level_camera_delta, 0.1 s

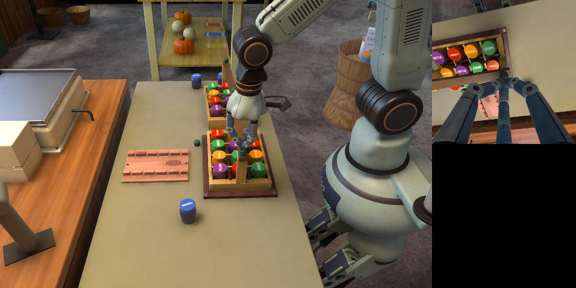R 78 528 670, 0 100 0, -60 0 -80, 0, tips 0 -7 147, 5 3 147, -6 3 147. Base. Camera 715, 1 63 78, 100 -1 0

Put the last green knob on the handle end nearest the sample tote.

R499499500500500500516t500517490i478488484m523487484 B500500500
